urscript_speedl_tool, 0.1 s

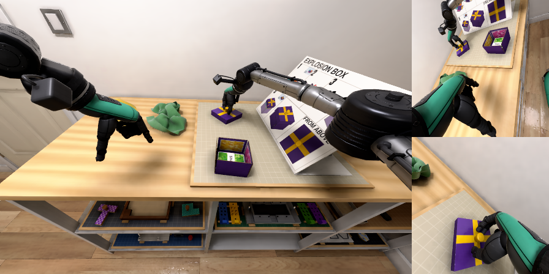R 118 325 594, 0 100 0, -15 0 99, 35, tips 15 21 124, 24 71 126, 6 72 125, -10 40 66, -21 39 60. L -183 247 245, -11 99 -11, -69 -15 -71, 71, tips 15 12 123, 15 -104 124, 6 -44 74, -10 -40 66, -21 -39 60. Base. Camera 375, 3 65 76, 100 -4 0

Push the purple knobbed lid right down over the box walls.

speedl(in_tool([0.000, 0.002, -0.010, 0.00, 0.00, 0.00]), a=5) # right
rq_move(217) # right
set_thumb([0.000, 0.030, 0.000]) # right
set_index([0.001, -0.034, 0.001]) # right
set_middle([0.000, -0.043, 0.003]) # right
set_ring([0.000, 0.000, 0.000]) # right
set_little([0.000, 0.000, 0.000]) # right
speedl(in_tool([0.000, 0.000, 0.000, 0.00, 0.00, 0.00]), a=5) # left
rq_move(65) # left
set_thumb([0.000, 0.000, 0.000]) # left
set_index([0.000, 0.000, 0.000]) # left
set_middle([0.000, 0.000, 0.000]) # left
set_ring([0.000, 0.000, 0.000]) # left
set_little([0.000, 0.000, 0.000]) # left
set_base([0.000, 0.000, 0.00])
